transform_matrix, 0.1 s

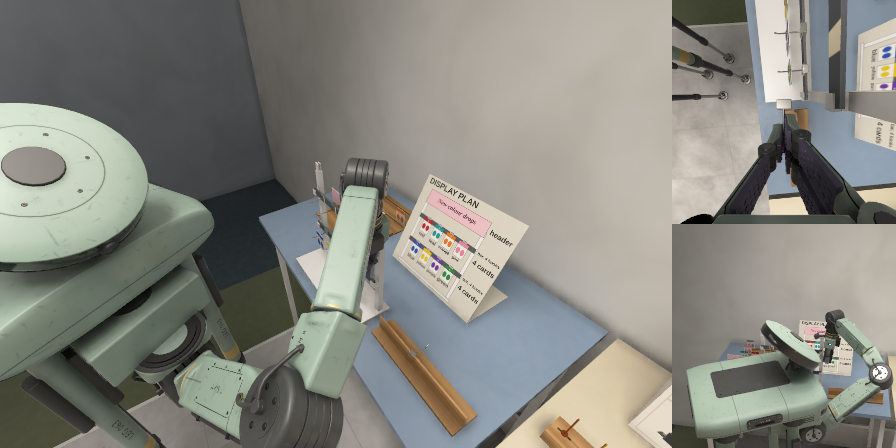R 457 340 251, -7 9 -99, 57 82 4, 1. Base. Camera 681 -103 747, -44 67 -60, 86 51 -7
matrix: -0.821 0.566 -0.074 0.457 0.560 0.823 0.093 0.340 0.113 0.035 -0.993 0.251; gripper: 0.001
base: 0.000 0.000 0.000

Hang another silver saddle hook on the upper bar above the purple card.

matrix: -0.622 0.782 -0.038 0.431 0.770 0.620 0.153 0.348 0.143 0.066 -0.987 0.279; gripper: 0.000
